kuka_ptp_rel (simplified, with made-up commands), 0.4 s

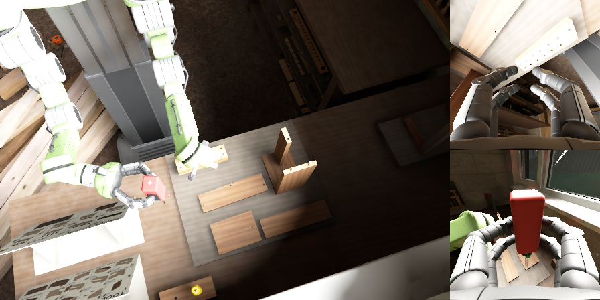R joints -6 -9 64 75 85 -86 73, 584 64 1299, 45 88 -17, 89 -46 0, 35, tips 18 -23 145, 18 28 146, -18 28 146, -18 -23 145. L joints -1 -23 97 27 52 -155 111, 433 246 1023, -25 23 -94, -67 -75 -1, 23, tips 18 19 146, 18 -19 147, -18 -18 146, -18 19 147. Torso joints 819. Base. Camera 901 188 2208, -37 10 -92, 30 95 -2

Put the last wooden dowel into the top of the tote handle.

R: PTP_REL {A1 0.00, A2 0.19, A3 -0.12, A4 -0.19, A5 0.00, A6 0.04, A7 -0.08}
R: GRIP(20.3)
L: PTP_REL {A1 -10.53, A2 -12.86, A3 -3.08, A4 9.46, A5 -5.67, A6 11.00, A7 1.99}
L: GRIP(22.8)
